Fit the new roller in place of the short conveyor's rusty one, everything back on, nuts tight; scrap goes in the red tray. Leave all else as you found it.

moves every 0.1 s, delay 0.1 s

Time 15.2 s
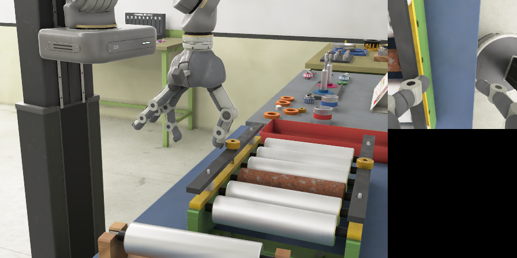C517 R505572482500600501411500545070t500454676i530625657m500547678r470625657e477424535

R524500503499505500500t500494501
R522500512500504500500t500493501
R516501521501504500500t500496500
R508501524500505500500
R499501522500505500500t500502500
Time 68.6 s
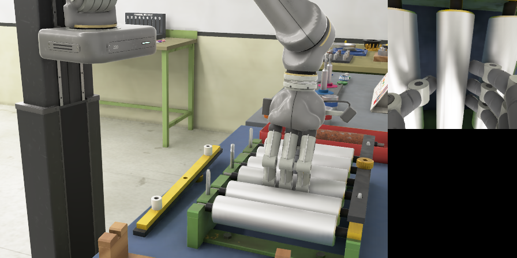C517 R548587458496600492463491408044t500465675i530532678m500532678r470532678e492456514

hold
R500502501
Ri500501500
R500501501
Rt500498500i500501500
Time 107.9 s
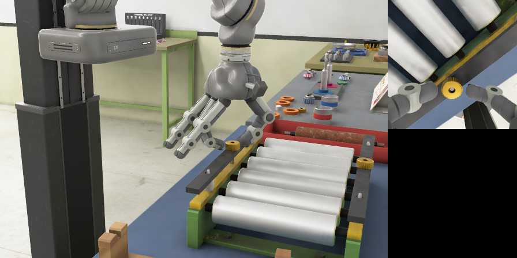C517 R522577479500600500408500461037t500468656i530625657m500529660r470625657e482432528

Rt500494506m500497499r500499501
Rt500505502m500498500r500500501
Rt500512500m500495500
hold
Rt500505498m500495500
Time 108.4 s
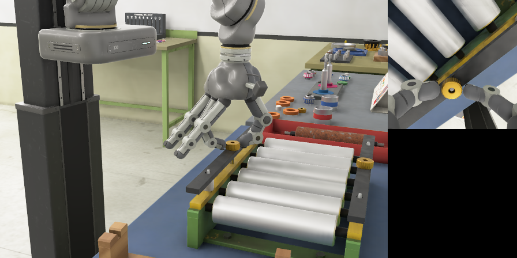C517 R522577479500600500408500461028t500473659i530625657m500524660r470624658e482432528

Rt500499498m500496498
Rt500505495i500496504m500486493r500498501
Rt500511493i500493506m500479488r500495504
Rt500514492i500493506m500478487r500492507
R500499500501511500500t500515493i500492506m500477488r500493505
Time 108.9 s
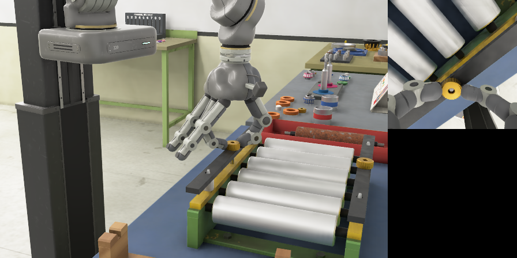C517 R521577479500600500408500461024t500474657i530620661m500521659r470617664e482432528

R500499500501532500500i500492506r500494504
R500499500500548500500t500515493i500492506r500495503
R501499501499553500500i500492505r500493505
R500499500499553500500i500492505r500492505
R500499501500553500500i500493504r500494504e514503514
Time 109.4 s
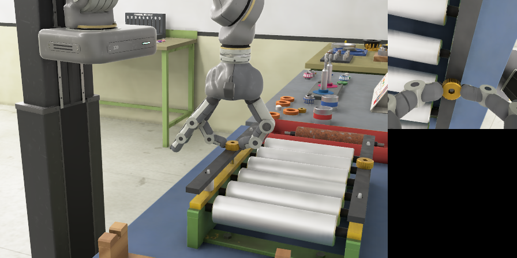C517 R522577479500600500406500533022t500475657i530609669m500521659r470608670e488433533

R500499501500543500500i500492504r500499500
R500500500500522500500r500499500
R500500500i500494503
Ri500494503r500496502
hold
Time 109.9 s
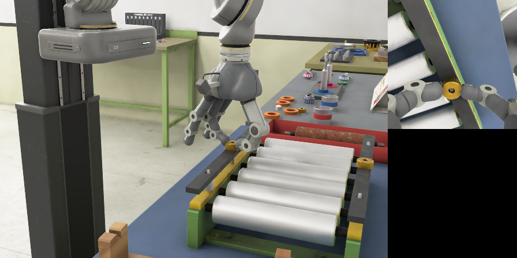C517 R522577479500600500432500574023t500475658i530599674m500521659r470603673e492434538

R500499500500502500500t500508497i500499501m500486494r500498501
Rt500501500i500503498m500498500r500502499
R500498500t500499500m500501500
R500498500t500497500m500502500
R500498500t500496499m500503499
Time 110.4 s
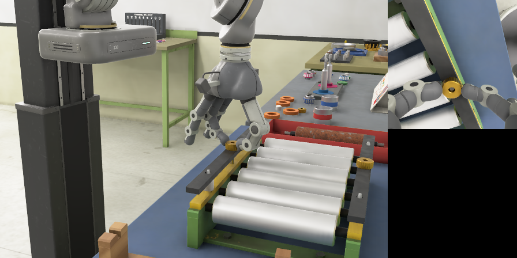C517 R522576479500600500433500574027t500473658i530598674m500523661r470602673e492434538

R500497500t500493499i500507497m500507499r500505497
R499495500t500488504i500516491m500516506r500513491
R499491500t500485513i500519488m500520517r500515490
R500482500t500486516i500515489r500515489
R500470500i500511491r500511492
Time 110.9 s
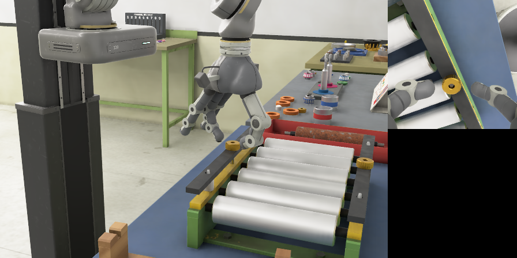C517 R521573479500600500433500575059t500460665i530615665m500542671r470615665e491432539

R500459500i500507494r500507494
R500452500i500505496
R500452500r500502498
R500455500t500500499r500504497e481483512
R500463500e484487508
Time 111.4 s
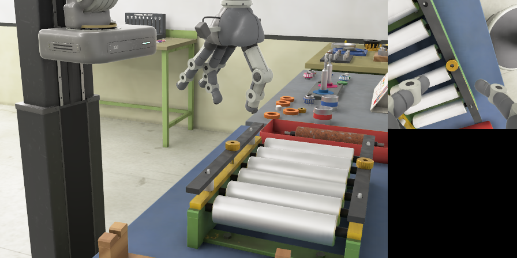C517 R522549479501600500433501575070t500453675i530625657m500546677r470622660e483422548

R500475500r500502498
R501487500
hold
hold
hold
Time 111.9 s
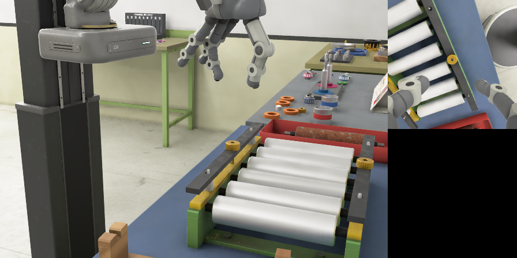C517 R522539479500600500433500575070t500452675i530625657m500546677r470625657e478418551

hold
hold
hold
hold
hold
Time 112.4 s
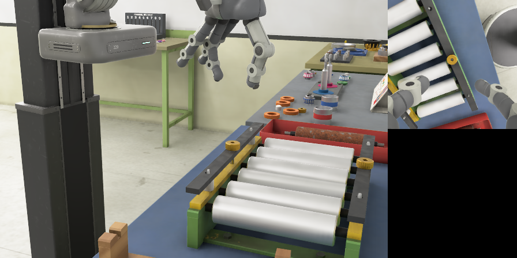C517 R522540479500600500433500575070t500452675i530625657m500546677r470625657e478418551

hold
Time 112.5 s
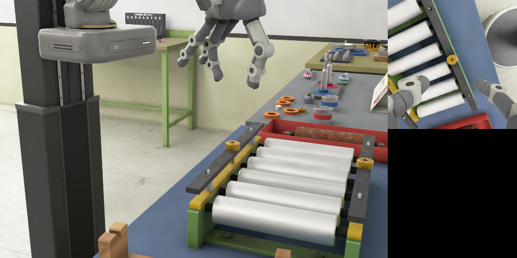C517 R522540479500600500433500575070t500452675i530625657m500546677r470625657e478418551

hold
hold
hold
hold
hold
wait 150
done
